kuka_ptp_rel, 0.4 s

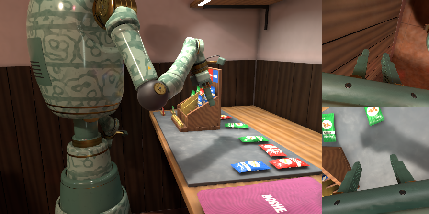R joints -3 34 7 133 77 -139 109, 349 -382 982, 29 -18 -94, -67 -74 -7, 57. L joints 5 16 -67 69 17 -102 65, 205 230 646, 16 58 -80, -57 -61 -56, 26. Torso joints 425. Base. Camera -414 -1008 1179, 62 75 -22, 77 -64 -2

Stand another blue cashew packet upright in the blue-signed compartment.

R: PTP_REL {A1 -14.00, A2 -1.28, A3 19.68, A4 -7.91, A5 -2.54, A6 16.59, A7 -28.44}
L: PTP_REL {A1 -0.09, A2 0.11, A3 0.11, A4 0.39, A5 0.06, A6 -0.30, A7 0.03}
SET_torso({t1 -1.0})
